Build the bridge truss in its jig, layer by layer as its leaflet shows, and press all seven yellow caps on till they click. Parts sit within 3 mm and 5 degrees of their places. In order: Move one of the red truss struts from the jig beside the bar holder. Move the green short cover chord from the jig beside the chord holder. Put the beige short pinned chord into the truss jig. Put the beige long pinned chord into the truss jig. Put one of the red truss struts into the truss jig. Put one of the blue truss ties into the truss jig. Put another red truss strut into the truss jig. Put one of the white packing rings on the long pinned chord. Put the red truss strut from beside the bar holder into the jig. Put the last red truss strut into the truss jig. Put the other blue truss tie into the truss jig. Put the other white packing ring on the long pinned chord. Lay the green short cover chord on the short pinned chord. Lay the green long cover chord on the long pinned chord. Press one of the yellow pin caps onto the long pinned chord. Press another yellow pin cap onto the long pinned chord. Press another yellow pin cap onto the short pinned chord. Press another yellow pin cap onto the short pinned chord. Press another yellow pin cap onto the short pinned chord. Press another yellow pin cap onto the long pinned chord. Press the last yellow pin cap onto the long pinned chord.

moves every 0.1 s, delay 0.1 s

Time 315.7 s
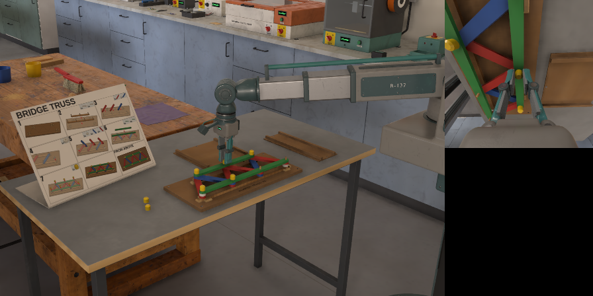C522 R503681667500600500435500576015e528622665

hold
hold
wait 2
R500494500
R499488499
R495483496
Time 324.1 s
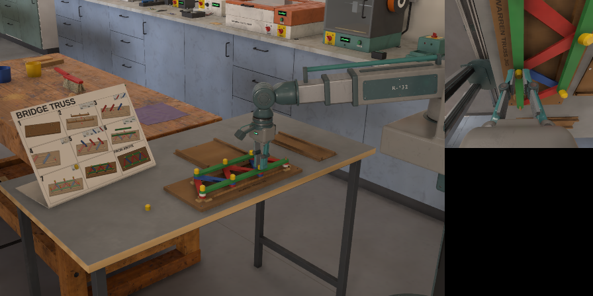C522 R531681658500600500435500576014e556621656

R500501500
R500497500
R500496500
R500497500
hold
hold
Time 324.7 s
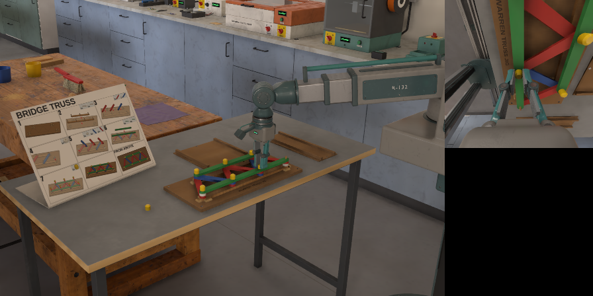C522 R531681658500600500435500576014e556621656

hold
R500501500
R500502500500500501515
hold
hold
R500501500500500500500
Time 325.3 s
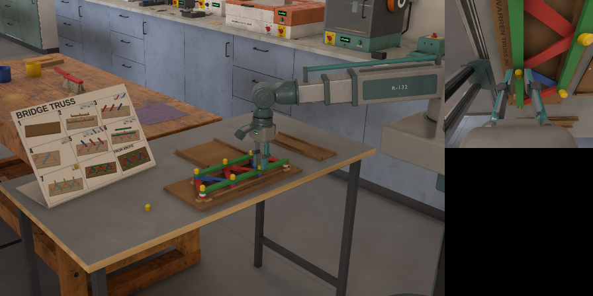C522 R531681658500600500435500576026e556621656

hold
hold
hold
R500493500
R499487499
R495482497
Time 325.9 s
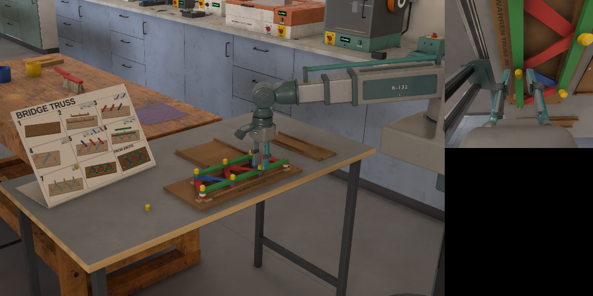C522 R531680658500600500435500576029e556621656

R488482493500500500506
R473486485
R458491476
R445495468
R438498464
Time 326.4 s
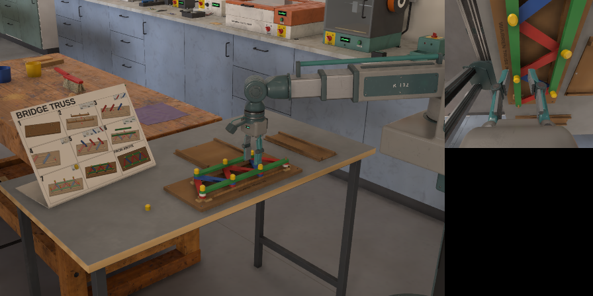C522 R522674652500600500435499576035e549616653

R434500462
R433500461
R432500461
R433500461
R433500461
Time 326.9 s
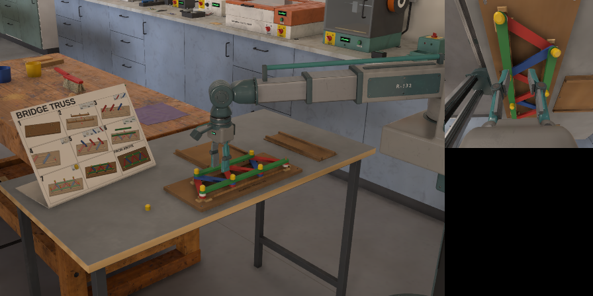C522 R499674639500600501435500576035e523616640

R433500461
R432501461
R432503461
R432510461
R434517462
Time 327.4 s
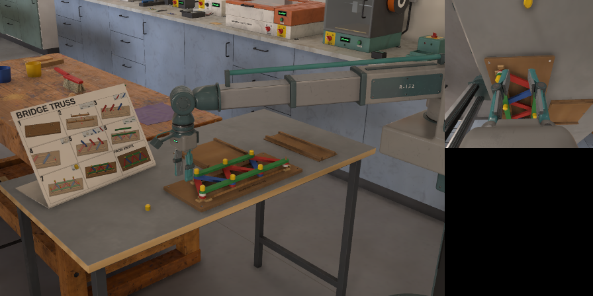C522 R469675622500600501435500576035e496616626

R440522465
R449524470
R463523478
R476520486
R487514493
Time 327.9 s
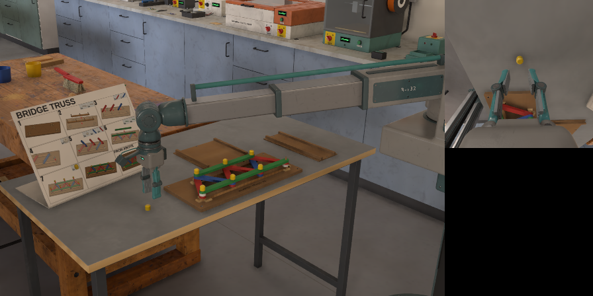C522 R448683609500600501435500576035e473623614

R494509497
hold
hold
hold
hold
R501504500
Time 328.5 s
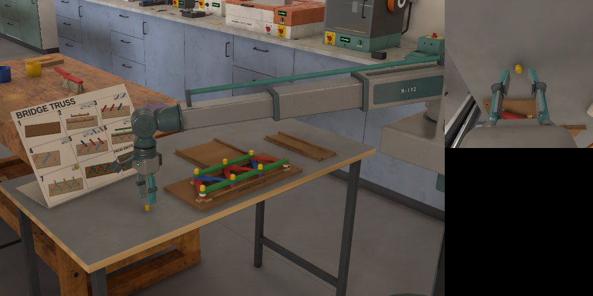C522 R446686608500600500435500576035e470627613

R501509500
R501514500
R501516500
R500513500
R500509500500500500464
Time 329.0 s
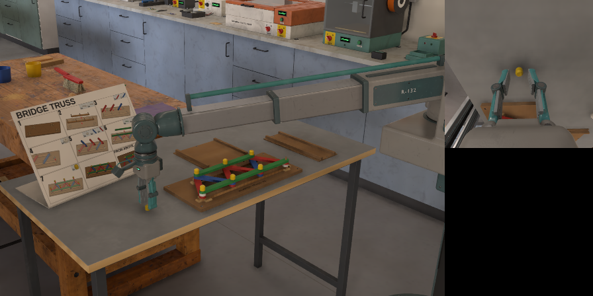C522 R446690608500600500435500576035e470630613

R500506500
hold
hold
hold
hold
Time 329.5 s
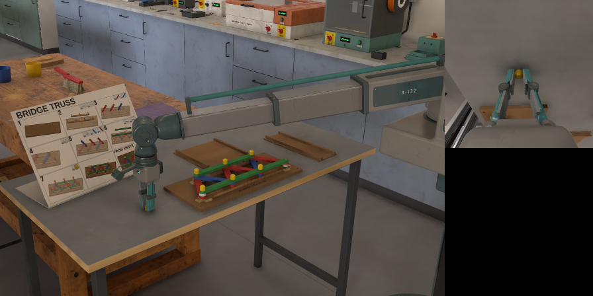C522 R446692608500600500435500576015e470632613

hold
hold
R500494500
R501487501
R505475504
R512465508
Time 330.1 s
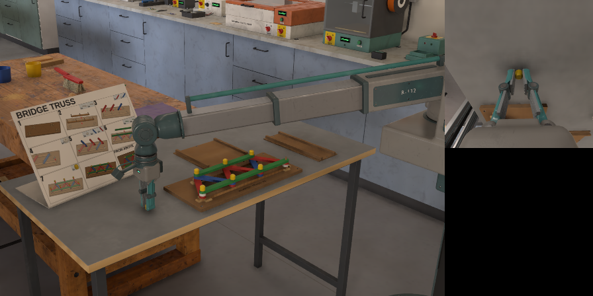C522 R446692608500600500435500576014e471631613

R527458517
R543458527
R556467535
R563478540
R566489542
